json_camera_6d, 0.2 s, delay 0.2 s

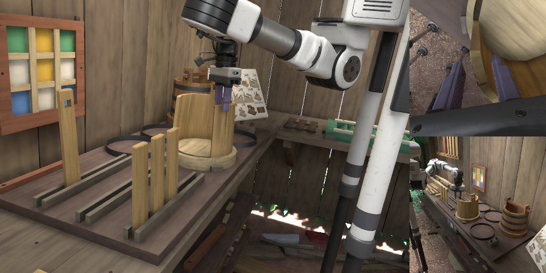R 53 -93 1034, -8 97 23, -49 -24 84, 33. Base. Camera 430, 10 -95 -29
{"arm": {"position": [0.053, -0.093, 1.034], "rotation": [-0.867, 0.051, -0.496, -0.493, -0.239, 0.837], "gripper": 0.033}, "base": [0.000, 0.000, 0.000]}

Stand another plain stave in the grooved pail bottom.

{"arm": {"position": [0.051, -0.122, 1.013], "rotation": [-0.845, 0.063, -0.531, -0.530, -0.236, 0.814], "gripper": 0.033}, "base": [0.000, 0.000, 0.000]}
